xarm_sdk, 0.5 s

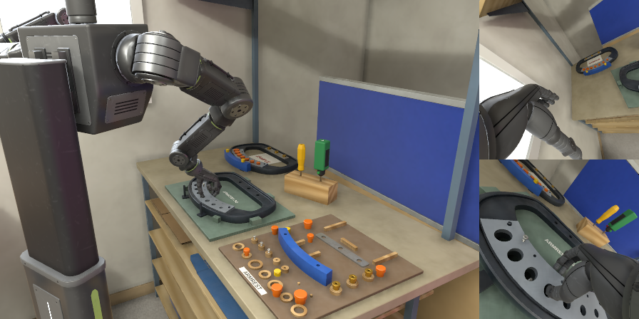R 436 -36 45, 0 0 -100, 87 -50 0, 29, tips 13 19 105, 20 60 105, 5 60 105, -9 34 55, -18 33 50. L 383 402 488, 1 0 -100, -100 0 -1, 81, tips 13 10 103, 18 -89 104, 3 -90 105, -11 -90 102, -24 -88 86. Base. Camera -530 -805 609, 79 52 -33, 54 -84 -2
right.set_servo_cartesian([436.4, -36.5, 44.6, -179.7, 0.0, 60.0])
right.set_gripper_position(303)
right.move_thumb(12.8, 18.6, 104.6)
right.move_index(19.8, 59.9, 105.1)
right.move_middle(5.1, 59.9, 105.2)
right.move_ring(-8.6, 33.9, 55.3)
right.move_little(-18.3, 32.8, 50.2)
left.set_servo_cartesian([382.8, 401.7, 488.1, -179.7, -0.2, -90.0])
left.set_gripper_position(850)
left.move_thumb(12.7, 10.4, 103.3)
left.move_index(17.7, -89.1, 104.2)
left.move_middle(3.3, -89.5, 105.2)
left.move_ring(-10.5, -90.1, 102.1)
left.move_little(-23.6, -87.9, 85.7)
base.move(0.0, 0.0, 0.0)

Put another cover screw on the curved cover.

right.set_servo_cartesian([435.8, -36.8, 42.5, -179.7, 0.0, 60.0])
right.set_gripper_position(230)
right.move_thumb(12.8, 23.6, 104.6)
right.move_index(19.8, 56.4, 105.1)
right.move_middle(5.2, 55.4, 105.2)
right.move_ring(-8.7, 33.9, 55.3)
right.move_little(-18.1, 32.9, 50.1)
left.set_servo_cartesian([382.9, 401.7, 488.1, -179.7, -0.2, -90.0])
base.move(-0.1, -0.1, 0.0)
